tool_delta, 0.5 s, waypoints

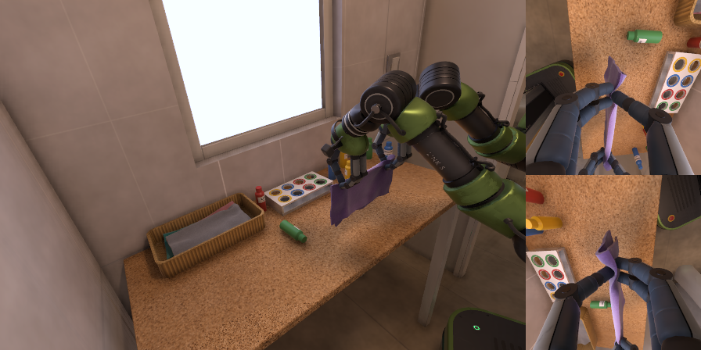R 307 338 648, -7 99 12, 53 14 -84, 0, tips 0 -7 142, 12 9 145, -12 10 145. L 158 324 553, -7 99 12, -53 -14 84, 0, tips 0 6 142, 12 -8 145, -12 -8 145. Base. Camera 517, -6 45 89, 99 13 0

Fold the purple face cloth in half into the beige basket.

R505500499500499500500t500510496i500492497m500491496 L495500498500501500500t500491496i500508497m500508497 B519535501
